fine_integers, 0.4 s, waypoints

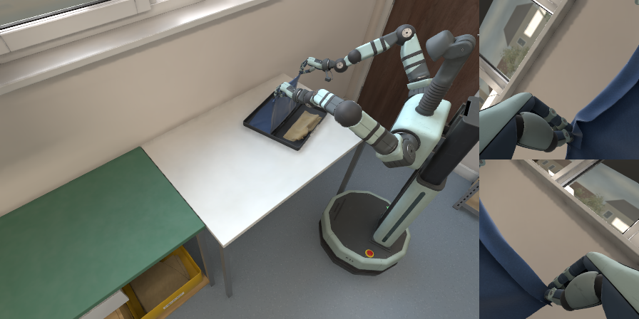R 651 -135 1020, 63 11 -77, 76 13 64, 0, tips 12 31 105, 14 42 105, 2 39 105, -10 38 103. L 653 104 1020, 63 -12 -77, -76 13 -64, 0, tips 11 -31 105, 18 -38 104, 5 -41 107, -11 -38 102. Base. Camera 149 1167 1875, 37 -54 -76, -82 -57 -1
65109,-13459,102038,16771,19844,7195,0,1199,3149,10496,1444,4219,10521,238,3861,10475,-1045,3843,10256,65253,10428,102012,-16724,19978,-7265,0,1057,-3086,10490,1775,-3779,10394,475,-4145,10663,-1087,-3843,10244,0,0,0

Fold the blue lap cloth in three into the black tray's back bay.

71034,-13431,97010,16865,20039,7115,0,1495,5169,9648,1655,2901,9949,350,3531,10286,-1045,3838,10256,71126,10298,97072,-16763,20189,-7097,0,1475,-5112,9695,1587,-2928,10022,431,-3310,10223,-1091,-3855,10250,-15,-59,-2
